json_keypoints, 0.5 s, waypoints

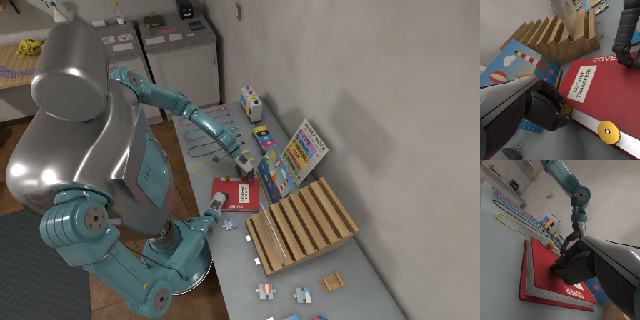R 335 37 38, 25 45 -86, 42 75 51, 0, tips 14 47 121, 24 48 125, 3 48 125. L 445 152 46, 1 0 -100, -80 60 -1, 16, tips 18 -31 124, 24 -66 126, 6 -59 124. Base. Camera 362 -462 1020, 6 59 -80, 100 -8 1
{"right": {"points": [305.6, -16.8, 140.6, 331.1, 29.9, 32.6, 339.4, 44.9, 42.9], "thumb": [13.9, 47.4, 121.2], "index": [24.4, 47.7, 124.9], "middle": [3.0, 48.4, 124.7]}, "left": {"points": [443.1, 151.9, 166.2, 430.3, 162.5, 46.0, 459.2, 141.0, 46.4], "thumb": [18.1, -31.2, 124.0], "index": [23.6, -65.5, 125.8], "middle": [6.2, -58.9, 124.1]}, "base": [0.0, 0.0, 0.000]}

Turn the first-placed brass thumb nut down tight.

{"right": {"points": [305.8, -17.9, 138.9, 331.1, 28.5, 30.6, 339.5, 43.5, 40.9], "thumb": [15.9, 47.8, 122.0], "index": [22.9, 45.0, 123.6], "middle": [4.9, 45.7, 123.6]}, "left": {"points": [440.5, 149.0, 163.3, 433.0, 156.5, 43.3, 448.9, 142.4, 43.3], "thumb": [15.1, -56.1, 114.0], "index": [21.5, -47.3, 119.8], "middle": [6.1, -51.6, 121.2]}, "base": [0.1, 0.0, 0.000]}
